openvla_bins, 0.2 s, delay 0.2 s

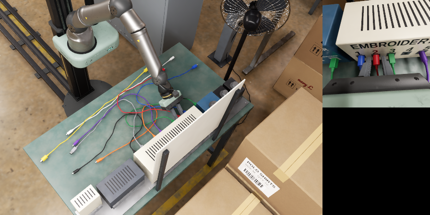R 90 44 1586, 44 82 36, -73 56 -39, 26. Camera 2336, 7 -51 -86

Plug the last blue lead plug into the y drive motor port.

123 112 120 129 124 122 61
